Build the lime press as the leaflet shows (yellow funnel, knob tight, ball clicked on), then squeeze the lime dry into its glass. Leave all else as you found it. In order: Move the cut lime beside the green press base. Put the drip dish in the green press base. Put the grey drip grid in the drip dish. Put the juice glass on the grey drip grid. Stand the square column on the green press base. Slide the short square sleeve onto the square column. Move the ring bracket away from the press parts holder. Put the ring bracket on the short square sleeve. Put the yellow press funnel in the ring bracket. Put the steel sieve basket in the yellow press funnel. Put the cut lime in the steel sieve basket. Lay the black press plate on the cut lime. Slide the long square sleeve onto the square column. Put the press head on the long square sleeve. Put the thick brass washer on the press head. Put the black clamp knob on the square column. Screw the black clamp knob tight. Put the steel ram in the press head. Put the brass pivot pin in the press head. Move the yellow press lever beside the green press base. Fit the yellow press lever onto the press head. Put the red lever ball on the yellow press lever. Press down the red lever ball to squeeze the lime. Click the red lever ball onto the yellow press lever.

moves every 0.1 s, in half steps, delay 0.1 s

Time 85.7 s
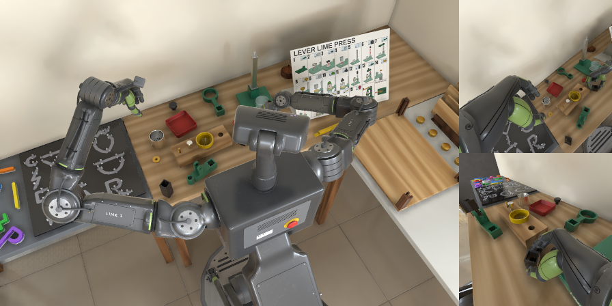C556 R505819487472578444411501546029t515523624i524567626m506568625r490540566l479539560e609765475 L426723448525597504516500401037t515479625i523427625m506427625r490460566l479461559e389723369

Rt500499500i500499500m500498500
R501498498t500508499i499496499m500497499r500500499l500500499
Rt501517496i499493498m500494497r500500497l501500497
Rt502524493i499490497m499491496
Rt502522494r500500497
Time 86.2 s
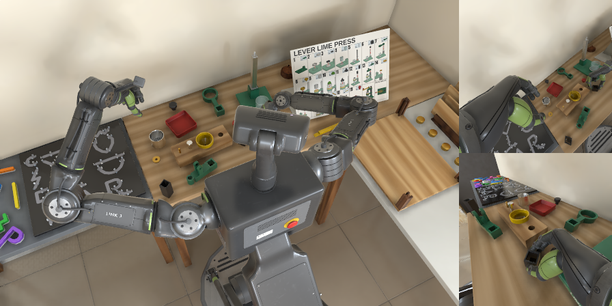C556 R505819487472578444411501546025t515525624i524565626m507565625r490540564l479539558e609765475 L426723448525597504516500401037t515479625i523427625m506427625r490460566l479461559e389723369

Rt502522493i498488496m499489496r500500497l501500497
R500492498
R501468498r500500497
R502440500r500500497l500500498
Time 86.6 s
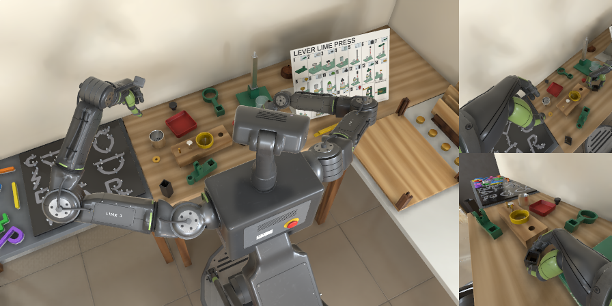C556 R505818487472578444411501546025t515525624i523565625m506565625r490540561l480539555e609765475 L426723448525597504516500401037t515479625i523427625m506427625r490460566l479461559e389723369

R503416503500506500500e516462498
R504402507500512500500e516454498
R507394511500516500500r499501498l500501498e521456493
R507392511500518500500e519462491
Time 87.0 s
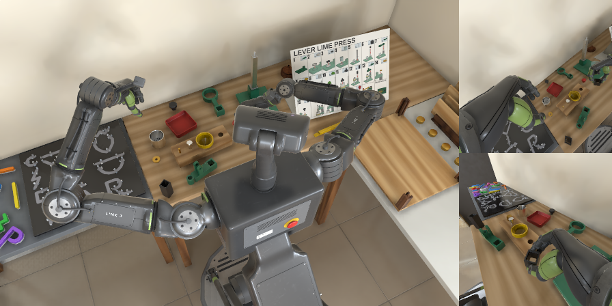C556 R505799488469578446414501552025t515525624i523565625m506565625r491540559l479539553e612758475 L426723448525597504516500401037t515479625i523427625m506427625r490460566l479461559e389723369

R507390511500518500500e511458495
R505392513500518500500t502522494r500501499l500501499
R505392511498518500500
R507392511499518502500
